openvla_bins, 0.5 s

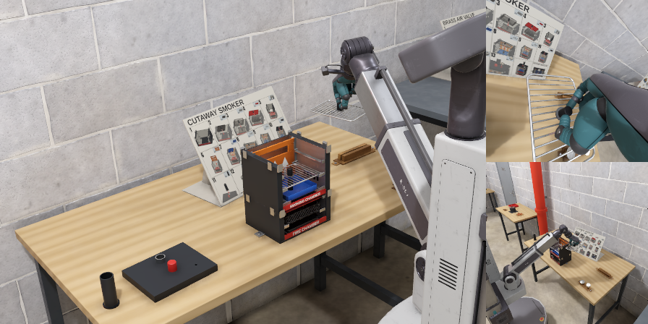R 297 -162 1904, 7 92 39, -12 -38 92, 0, tips 18 34 104, 19 59 104, 7 32 70, -8 28 64, -17 31 56. Base. Camera 959, -6 -91 -41

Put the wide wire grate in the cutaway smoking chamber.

82 139 109 123 63 99 0 128 128 128 128 128 128 128 128 128 128 128 128 128 128 128 128 128 128
